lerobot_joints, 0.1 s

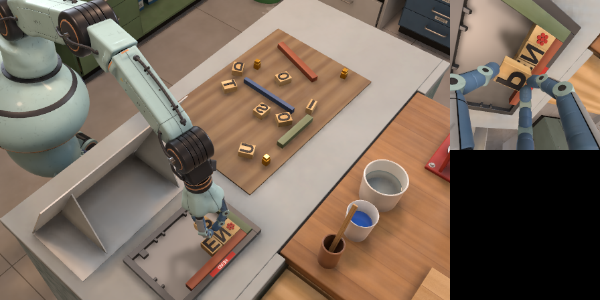R joints 99 63 51 10 56 -8, -133 -723 86, -2 -20 -98, -8 -98 20, 30, tips 0 -47 146, 8 7 147, -10 6 147. Torso joints 279. Base. Camera -576 -1094 1116, 49 37 -79, 61 -79 1
{"j1.pos": 99.2, "j2.pos": 62.6, "j3.pos": 51.2, "j4.pos": 9.8, "j5.pos": 56.0, "j6.pos": -8.2, "grip.pos": 21, "thumb_x.pos": 0.0, "thumb_y.pos": -46.7, "thumb_z.pos": 145.9, "index_x.pos": 7.8, "index_y.pos": 6.7, "index_z.pos": 146.8, "middle_x.pos": -9.6, "middle_y.pos": 6.3, "middle_z.pos": 146.9, "t1.pos": 279.5, "forward.pos": 0.0, "left.pos": 0.0, "turn_left.pos": 0.0}

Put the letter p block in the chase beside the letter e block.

{"j1.pos": 101.6, "j2.pos": 68.5, "j3.pos": 42.2, "j4.pos": 9.6, "j5.pos": 58.5, "j6.pos": -10.1, "grip.pos": 10, "thumb_x.pos": 0.0, "thumb_y.pos": -35.8, "thumb_z.pos": 143.6, "index_x.pos": 7.6, "index_y.pos": 0.1, "index_z.pos": 145.2, "middle_x.pos": -8.8, "middle_y.pos": -1.0, "middle_z.pos": 145.0, "t1.pos": 279.4, "forward.pos": 0.0, "left.pos": 0.0, "turn_left.pos": 0.0}
